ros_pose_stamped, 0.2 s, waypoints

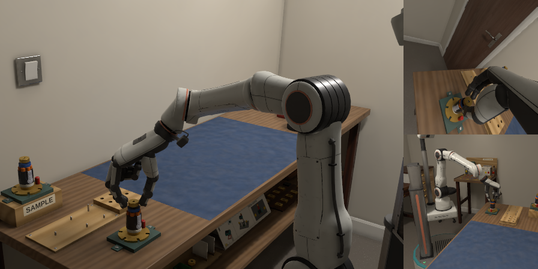R 449 -361 120, 2 -2 -100, 100 1 2, 29, tips 22 41 177, 34 91 178, 9 91 178, -14 57 93, -30 55 84. Base. Camera 380 789 703, -9 -94 -33, -100 8 3
pose: {position: {x: 0.4495, y: -0.3614, z: 0.1199}, orientation: {x: 0.704, y: 0.710, z: 0.002, w: 0.013}}
gripper: {position: 0.0287}
thumb: {thumb_x: 0.0218, thumb_y: 0.0412, thumb_z: 0.1770}
index: {index_x: 0.0337, index_y: 0.0912, index_z: 0.1778}
middle: {middle_x: 0.0093, middle_y: 0.0912, middle_z: 0.1776}
ring: {ring_x: -0.0140, ring_y: 0.0573, ring_z: 0.0935}
little: {little_x: -0.0301, little_y: 0.0554, little_z: 0.0842}
base: {forward: 0.0000, left: 0.0000, turn_left: 0.000}

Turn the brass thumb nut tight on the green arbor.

pose: {position: {x: 0.4492, y: -0.3607, z: 0.1196}, orientation: {x: 0.594, y: 0.804, z: 0.009, w: 0.008}}
gripper: {position: 0.0261}
thumb: {thumb_x: 0.0217, thumb_y: 0.0443, thumb_z: 0.1764}
index: {index_x: 0.0337, index_y: 0.0892, index_z: 0.1778}
middle: {middle_x: 0.0093, middle_y: 0.0887, middle_z: 0.1776}
ring: {ring_x: -0.0138, ring_y: 0.0575, ring_z: 0.0937}
little: {little_x: -0.0297, little_y: 0.0554, little_z: 0.0842}
base: {forward: -0.0005, left: 0.0004, turn_left: 0.000}
